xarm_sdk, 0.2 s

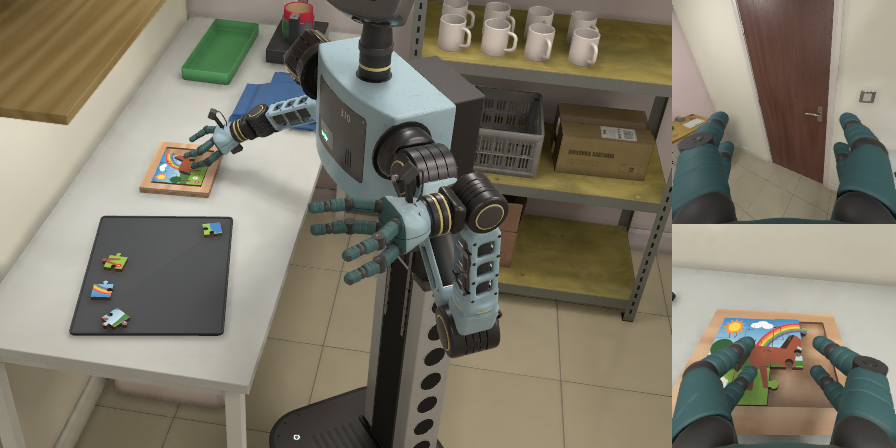R 206 -674 57, 73 -44 -53, -49 -87 5, 59, tips 19 -38 131, 19 38 131, -19 38 131, -19 -39 131. L 360 469 628, 99 -8 -7, -9 -99 -12, 112, tips 19 66 131, 19 -66 131, -19 -66 131, -19 66 131. Base. Camera 802 1316 1381, -37 -71 -60, -90 43 4
right.set_servo_cartesian([206.0, -673.9, 57.3, 174.5, -58.1, -24.9])
right.set_gripper_position(451)
right.move_thumb(18.6, -37.8, 131.0)
right.move_index(18.6, 37.6, 130.8)
right.move_middle(-18.6, 38.0, 131.2)
right.move_ring(-18.6, -39.0, 131.4)
left.set_servo_cartesian([359.7, 469.1, 627.9, -120.1, -81.9, -64.8])
left.set_gripper_position(850)
left.move_thumb(18.6, 66.1, 131.0)
left.move_index(18.6, -66.1, 131.0)
left.move_middle(-18.6, -66.1, 131.0)
left.move_ring(-18.6, 66.1, 131.0)
base.move(0.0, 0.0, 0.0)

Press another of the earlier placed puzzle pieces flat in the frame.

right.set_servo_cartesian([227.3, -700.3, 59.3, 174.0, -58.1, -24.6])
right.set_gripper_position(455)
right.move_thumb(18.6, -38.0, 131.0)
right.move_index(18.6, 38.0, 130.8)
right.move_middle(-18.6, 38.0, 131.5)
right.move_ring(-18.6, -38.1, 131.7)
left.set_servo_cartesian([360.1, 469.3, 627.7, -120.7, -81.9, -64.1])
